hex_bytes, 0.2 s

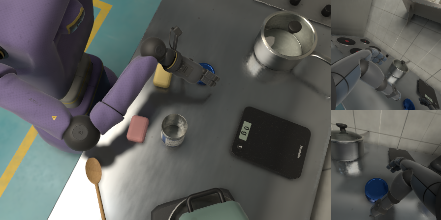R 133 851 420, 37 86 34, 76 -6 -65, 83, tips 17 -20 99, 26 100 102, 7 100 102. L 51 649 694, 48 43 -77, -84 -1 -54, 83, tips 17 11 104, 26 -92 107, 7 -92 107. Camera 910, 2 95 32, 100 -3 0

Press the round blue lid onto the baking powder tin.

7F07FE91B7F67F98180008008008008007D681A8007D681A800800800800800800000800800800800800800800800800
